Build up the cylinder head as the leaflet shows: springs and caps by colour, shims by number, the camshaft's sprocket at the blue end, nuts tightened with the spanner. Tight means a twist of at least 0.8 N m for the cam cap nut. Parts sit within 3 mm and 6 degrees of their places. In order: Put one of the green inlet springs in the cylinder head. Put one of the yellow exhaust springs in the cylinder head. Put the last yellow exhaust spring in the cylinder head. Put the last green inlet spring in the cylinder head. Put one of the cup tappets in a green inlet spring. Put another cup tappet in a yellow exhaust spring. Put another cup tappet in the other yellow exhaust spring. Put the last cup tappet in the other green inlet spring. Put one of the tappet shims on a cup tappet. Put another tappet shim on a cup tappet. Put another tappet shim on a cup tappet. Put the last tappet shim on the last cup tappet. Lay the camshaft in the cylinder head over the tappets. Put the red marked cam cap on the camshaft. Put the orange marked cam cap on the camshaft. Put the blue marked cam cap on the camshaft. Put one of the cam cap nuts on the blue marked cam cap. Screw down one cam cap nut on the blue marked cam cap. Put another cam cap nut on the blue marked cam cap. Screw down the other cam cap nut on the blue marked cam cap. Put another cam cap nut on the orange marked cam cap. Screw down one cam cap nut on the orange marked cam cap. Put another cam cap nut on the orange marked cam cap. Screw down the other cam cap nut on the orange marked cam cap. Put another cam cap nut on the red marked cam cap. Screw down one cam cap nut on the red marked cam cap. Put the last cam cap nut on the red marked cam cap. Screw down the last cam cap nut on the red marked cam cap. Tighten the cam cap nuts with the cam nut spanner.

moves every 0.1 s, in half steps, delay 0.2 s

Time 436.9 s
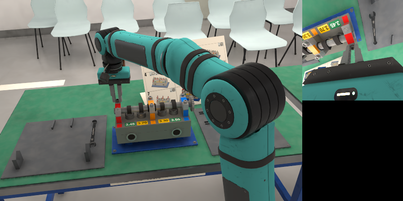C533 R463642469500600500402500519012

R503498496499634498500
R503498497499634498500
R502498497500634500500
R502498496499634502500
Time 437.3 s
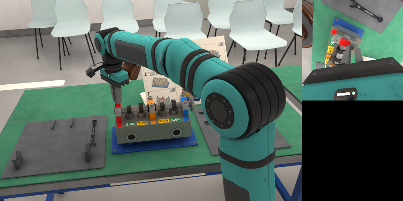C533 R463642469500600501448500586012

R503498497500632502500
R502496496498632500500
R504496497498630500500
R503496497498596501500
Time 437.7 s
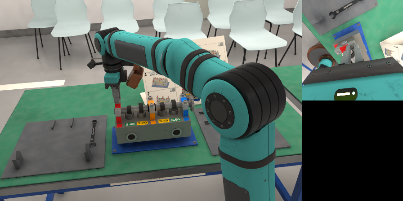C533 R463642469500600501529499596012

R503496498498550501500
R503496497
R503496497500502500500
hold
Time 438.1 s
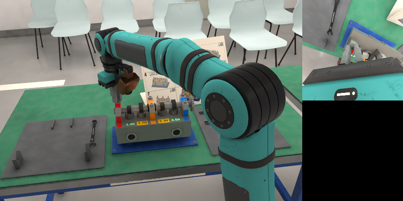C533 R463642469500600500573500568012

hold
R503496497500500500510
hold
hold
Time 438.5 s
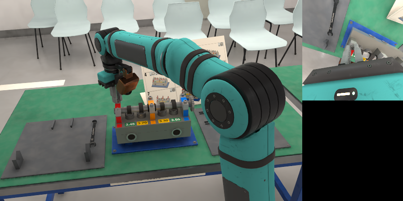C533 R463642469500600500574500568020

R501498499
R501498499500496500500
R501498499500462500500
R501498499500416500500
R501496499500382500500
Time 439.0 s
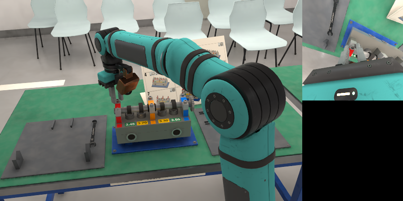C533 R463642469500600500572500569022

R502496499500368500500
R501496497500366500500
R502498498500366500500
R502498498502366500500
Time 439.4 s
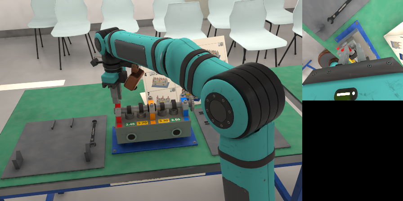C533 R463642469500600500510500600022

R502498498502366500500
R503496497502366501500
R502496497500370500500
R501496499500404500500
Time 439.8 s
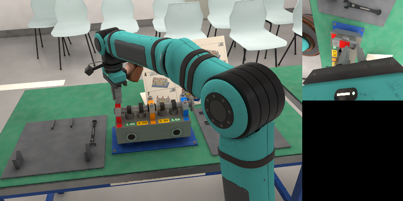C533 R463642469500600500432500574022

R502498499500450500478
hold
hold
hold
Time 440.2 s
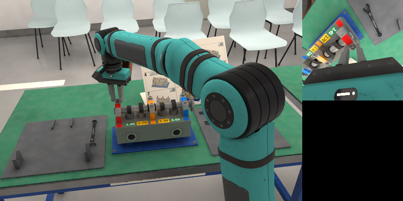C533 R463642469500600500404500529013

hold
hold
R503498497500546500500
R503498497500594500500
R503498497500628500500
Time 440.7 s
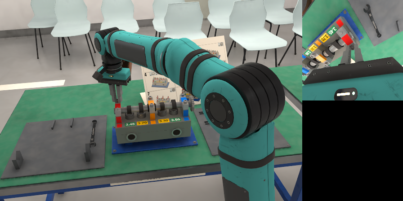C533 R463642469500600500406500535012

R503498498500634500500
R503498497500636500500
R502498497500636500500
R503498497500636500500
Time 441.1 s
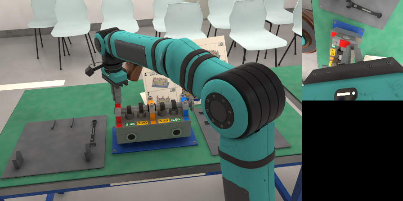C533 R463642469500600500460500592012

R503498496498636500500
R504498496498634500500
R503498497498628500500
R503498497500588500500
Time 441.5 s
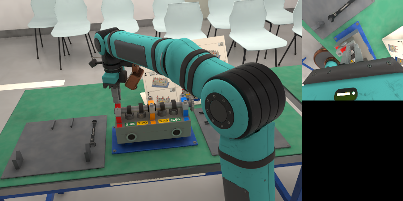C533 R463642469500600500541500591012

R503498498500544500500
R503498497500514500500
R501498499500492500500
hold
